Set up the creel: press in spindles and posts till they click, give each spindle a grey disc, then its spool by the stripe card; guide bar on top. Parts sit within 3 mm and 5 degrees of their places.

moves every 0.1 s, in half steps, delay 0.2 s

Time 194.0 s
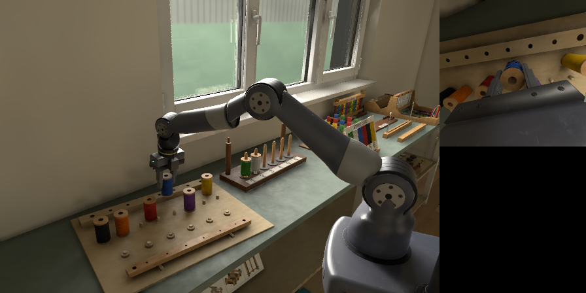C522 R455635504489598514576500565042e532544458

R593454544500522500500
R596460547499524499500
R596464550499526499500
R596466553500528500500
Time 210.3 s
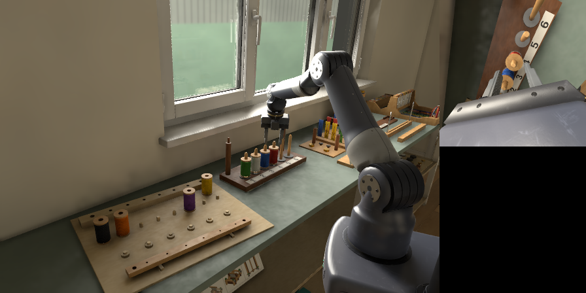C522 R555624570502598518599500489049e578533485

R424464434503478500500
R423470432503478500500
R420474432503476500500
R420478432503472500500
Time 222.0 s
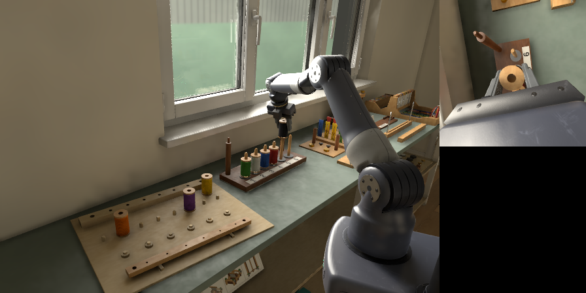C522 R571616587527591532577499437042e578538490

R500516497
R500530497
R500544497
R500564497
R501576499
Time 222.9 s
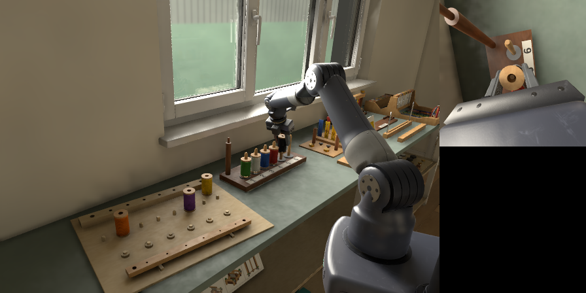C522 R571637587528591532577499437042e576547496

R501510499500500500508
hold
hold
R500498497
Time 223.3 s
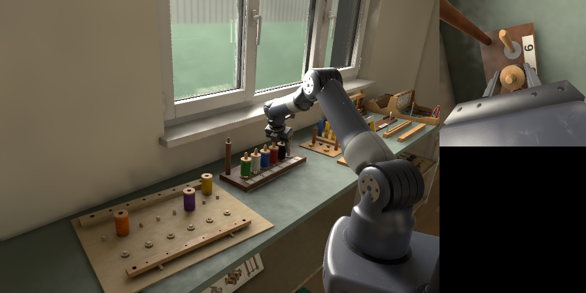C522 R571642587528591532577499437050e576549497

hold
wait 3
R497482494
R492464488
R489452485
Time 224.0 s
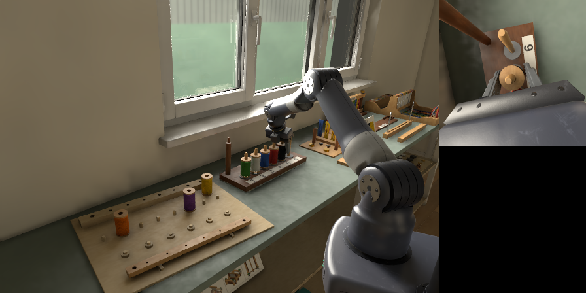C522 R571642587528591532577499437050e576548496

R489452483
R484446477499498501500
R476444468499492501500
R462446451500486500500
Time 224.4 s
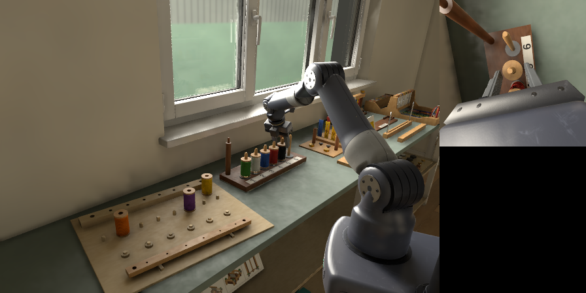C522 R569632584527591532577499437050e576541491

R447454435499482501508
R435466424499478501500
R429478421497474500500
R425486422497472500500
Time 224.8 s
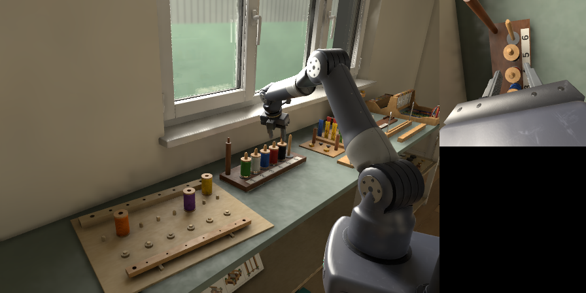C522 R559621573523591534584500446057e574529480

R423492424497472503500
R419496425497470503500
R417502429496468501500
R415506432496466501500
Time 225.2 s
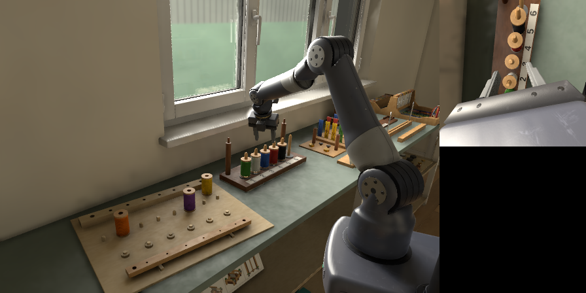C522 R542619556514592537594499465058e570522469

R413506433496468501500
R412510435496468501500
R409514440496470501500
R409516443497470500500
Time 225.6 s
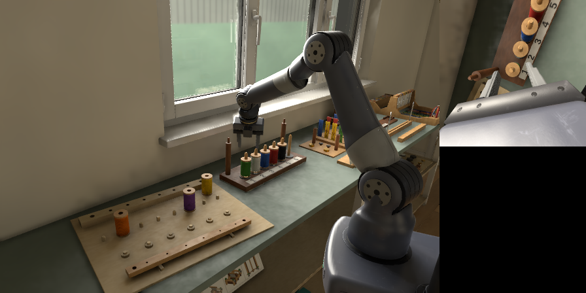C522 R523620541505593537599499489058e564521463

R408520446497472500500
R407524450499474501500
R411530457499478501500
R426534468499484501500
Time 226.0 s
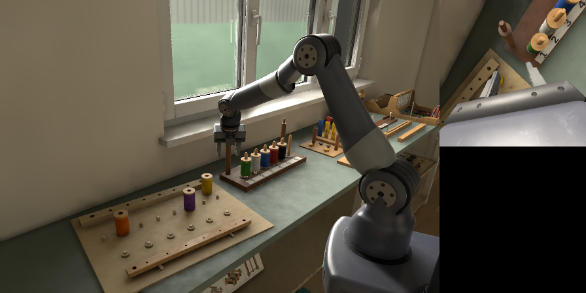C522 R502624529497594535599499511058e555524460

R445538480499488501500
R472538491
R492532497
R501518499
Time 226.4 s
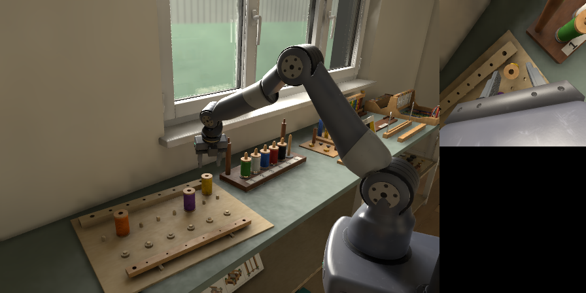C522 R487632523493594534597499523058e547531460

hold
R503498500
hold
hold
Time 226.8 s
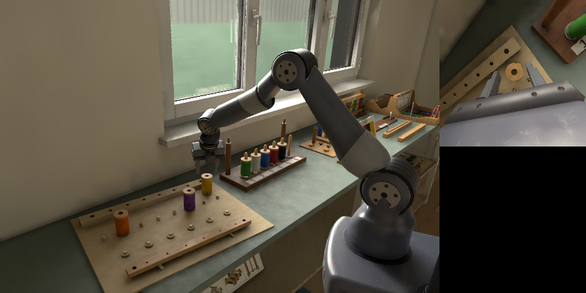C522 R487636523493594534597499523058e546532461

hold
R503498500
hold
R501498501
hold
R503498500
R503498500500498500500
R501506499
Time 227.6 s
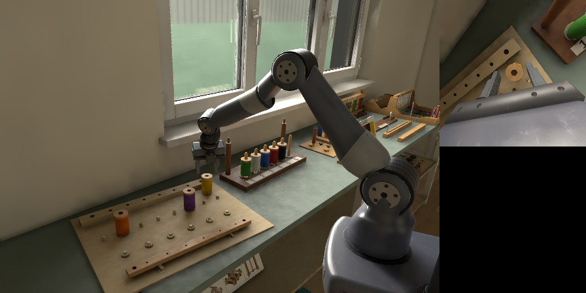C522 R487636523493594534597499523058e546532461

R501522499
R501538499
R501546501
R501544501
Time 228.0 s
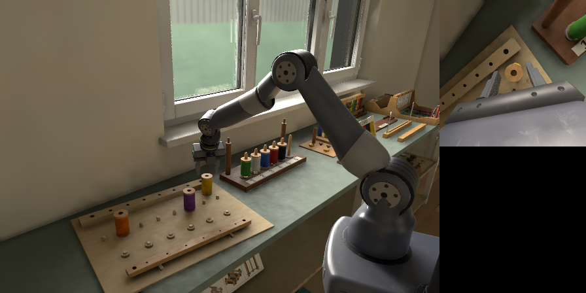C522 R487639523492594534597499524058e544534462

R501536501
R501524499500500500460
R501512499500500500460
R500502500500500500460
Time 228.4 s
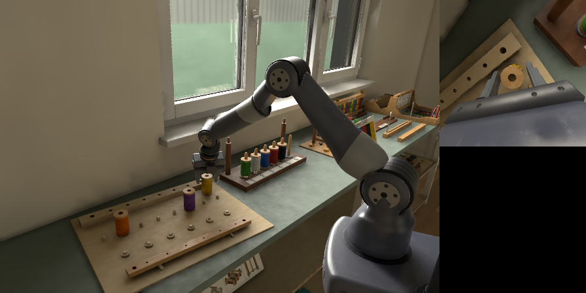C522 R487648524493594534597499524058e542538465

R500498500500500500460
R503498500500500500490
R503498500499500501490
R501490499499500501490
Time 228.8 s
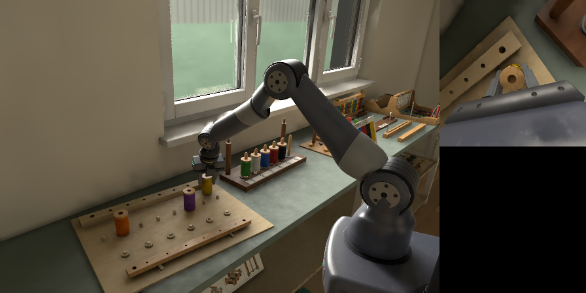C522 R487650524493594534597499524041e541539465

R501478499
R503462500500502500500
R507446502
R521432508500504500500
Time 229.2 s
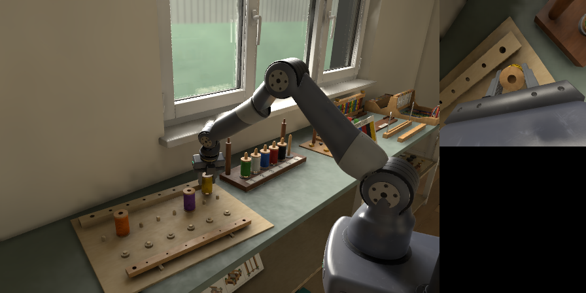C522 R487647524492594533597500523041e543536464

R542422518500508500500
R560422529500510500500
R572426536500512500500
R581436542501514499500
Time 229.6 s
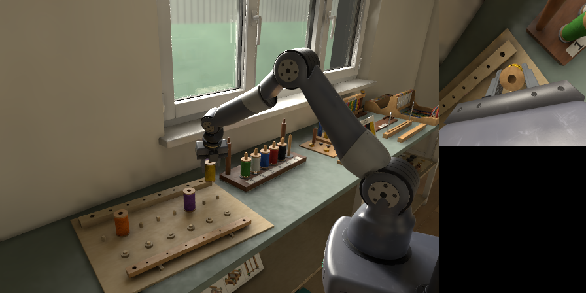C522 R493632527494594533598500519041e552527461

R582442547501516499500
R583446551500516500500
R586450554500516500500
R584456555500518500500
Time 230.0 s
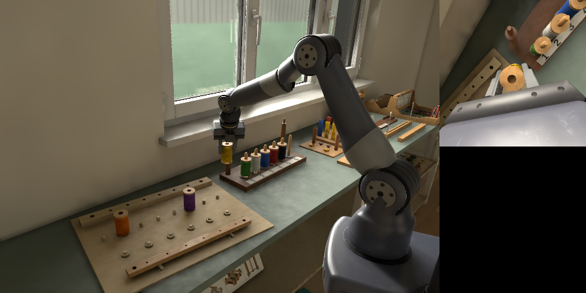C522 R510618536498594534600500508041e563521462

R586460559501518499500
R587464561501518499500
R586466562500518500500
R584470564500520500500
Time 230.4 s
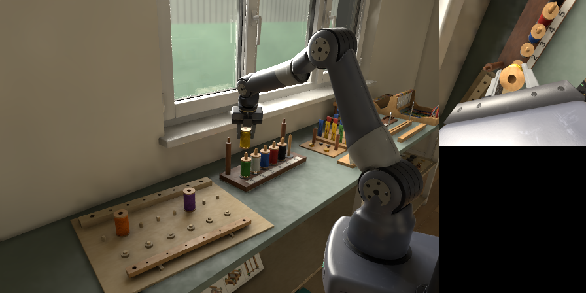C522 R529609549502594534600500495041e571519465

R584474566501520499500
R584478569501518499500
R583482571500516500500
R581488572500516500500
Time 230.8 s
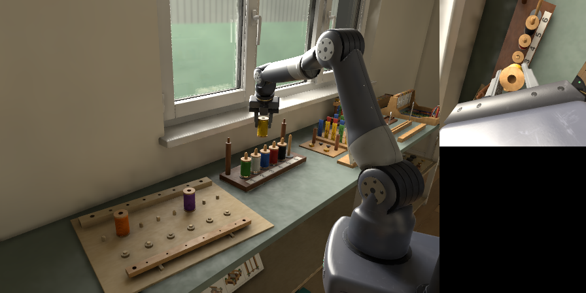C522 R548603563507594533598499481041e577521471

R580492576501516499500
R577500576501516499500
R575508578500514500500
R568520573501512501500
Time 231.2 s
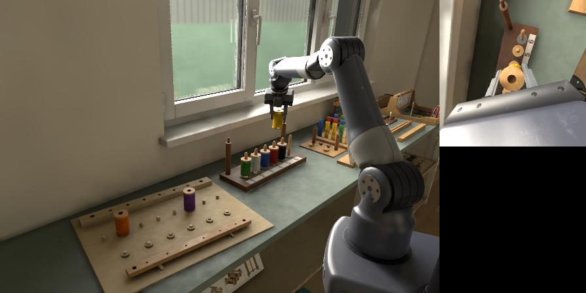C522 R565601579511594532595499469041e582529483

R561532566503512500500
R545542551501508499500
R524546529501504499500
R511540512
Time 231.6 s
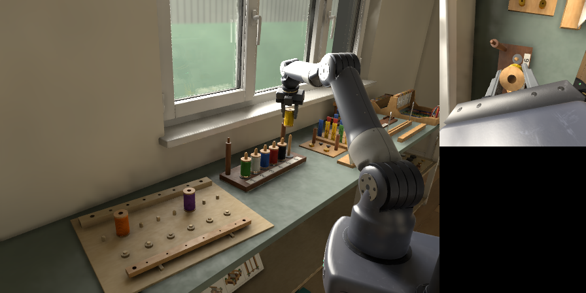C522 R580606595514594531592500460041e586542495

R504530502500502500500
R500520497
R500508497
hold
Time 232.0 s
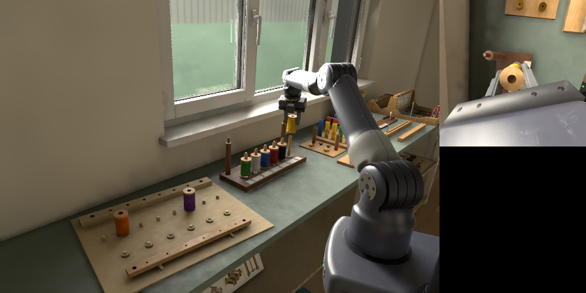C522 R582615597515594530591499459041e586545497

hold
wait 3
R497498497
hold
hold
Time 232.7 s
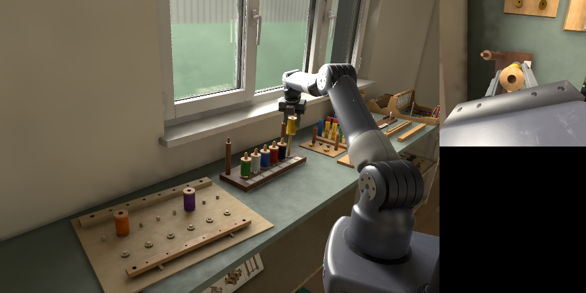C522 R582616597514594530591499459041e586545497

R500496497
hold
R500500497
R500508497
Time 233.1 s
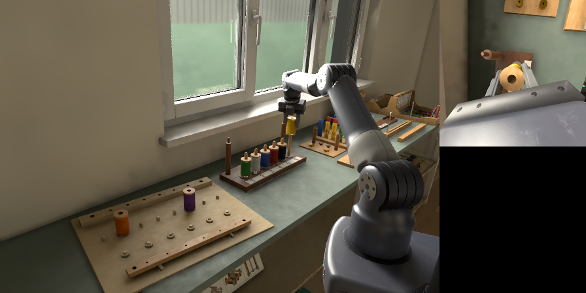C522 R582616597515594531591499459041e586545497

R500516497501500499500
R501530499
R501544499
R501564499
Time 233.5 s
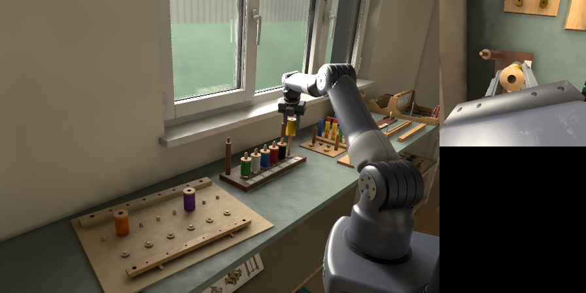C522 R582618597515594531591499459041e586546497

R500576497
R500576497
R500564497
R500542500
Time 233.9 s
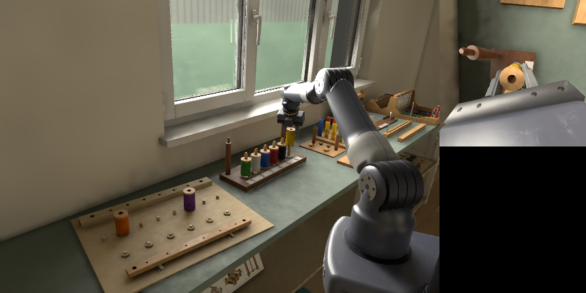C522 R582633597515594531591499459041e586551500

R499522499501500501510
R500508497501500501508
R500504497500500500500
R501500499
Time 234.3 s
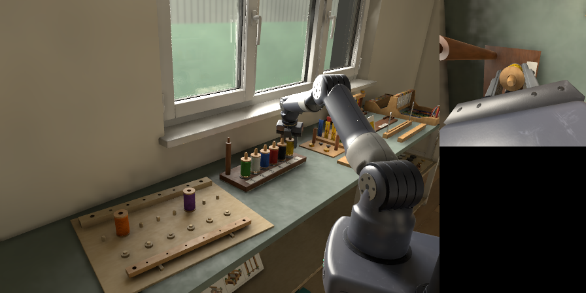C522 R582642597515594531591500459049e585554502

hold
hold
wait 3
R499482493
R496464487
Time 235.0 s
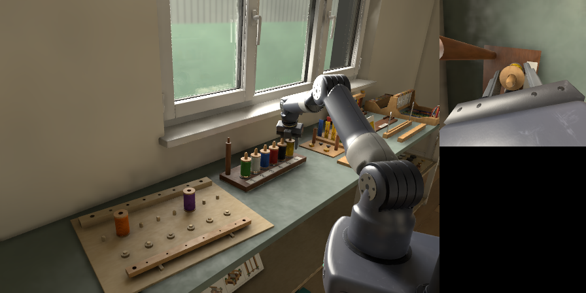C522 R582642597515594531591499459049e585554502

R493450484
R492448483
R488446478
R480446470500502500500
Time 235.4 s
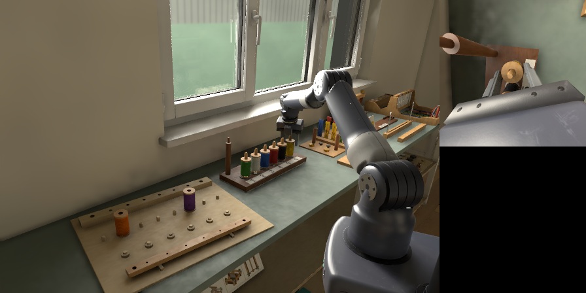C522 R581635595515594531591499459049e585548498

R460446455501504499500
R444450437501506499500
R435460427501506499500
R432470421501506499500
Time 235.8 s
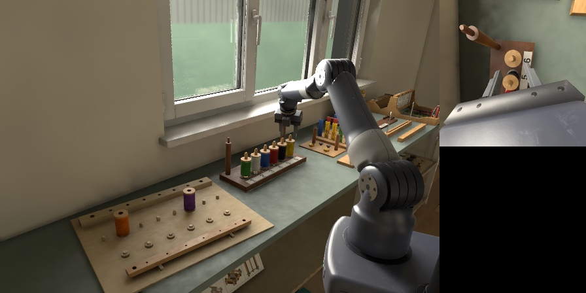C522 R574623587516593532590499457049e582537490

R431476420501508499500
R432482418503508500491
R433486417503508500500
R435490416501510499500
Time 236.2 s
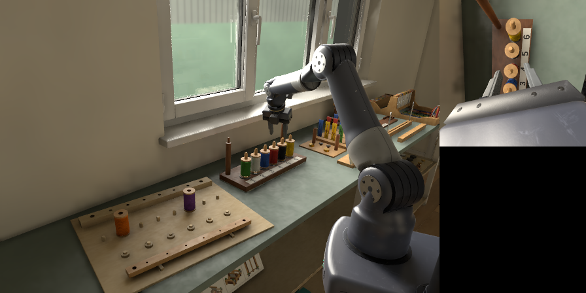C522 R559617570519593532588499452048e575527478

R435492416501510499500
R436496414501510499500
R438498413501510499500
R438500413501510499500
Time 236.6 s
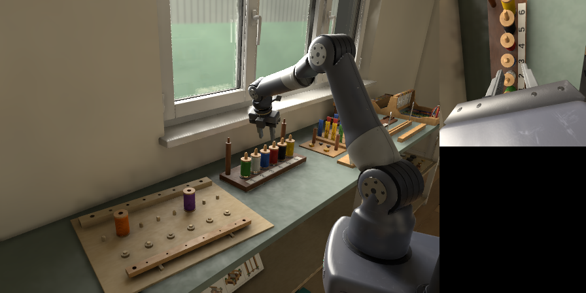C522 R544615552522592533584499446040e569521467

R439502412501510499500
R442502412501510499500
R442506412501510499500
R444508410501512499500
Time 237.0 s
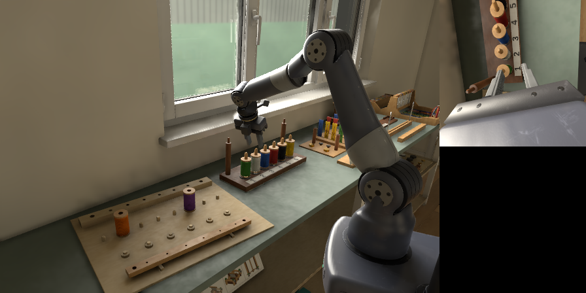C522 R530615533526591533580499440040e563519458

R445508409501512499500
R446510410501510499500
R448514409501510499500
R448516406503510497500
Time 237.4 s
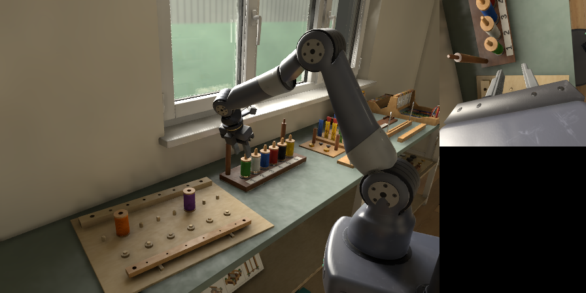C522 R517617514530590532574499433040e556519451

R449516408503510497500
R451516409501510499500
R452520408500510500500
R454522406501510499500
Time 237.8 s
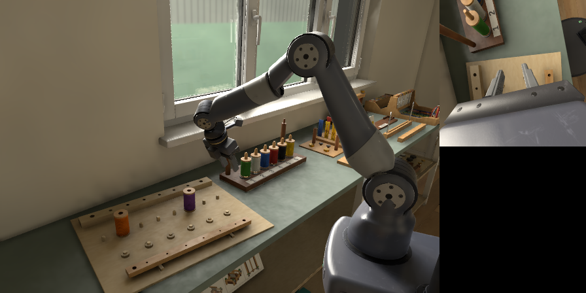C522 R505621493534588532569500428040e548522443

R456524409500510497500
R455528408500508497500
R456532409501508499500
R459536407500508500500
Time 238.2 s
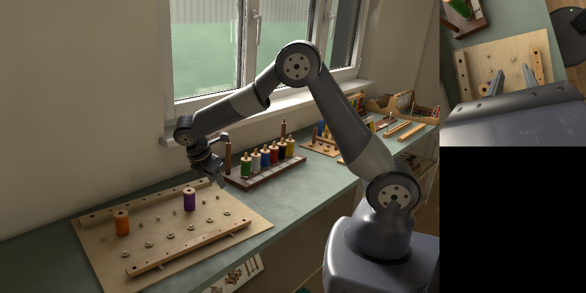C522 R495626473538587530563499423040e538527435

R463542411500506500500
R467550418501506499500
R477556434
R483558453500504500500
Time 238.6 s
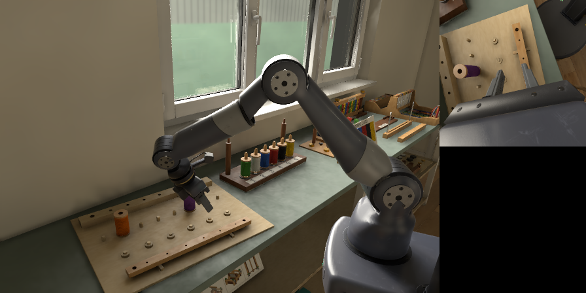C522 R486635453540587529559499420040e529536427

R491548476
R499534493
R503518500
hold
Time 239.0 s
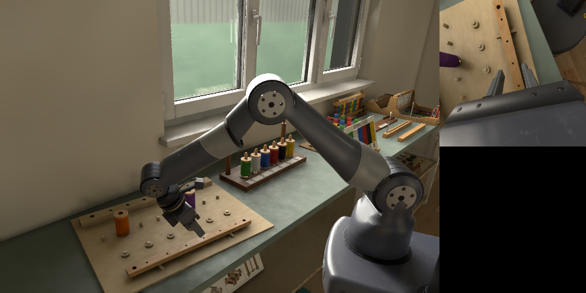C522 R482646444542586529557499418040e523543424

hold
hold
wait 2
R504498504
hold
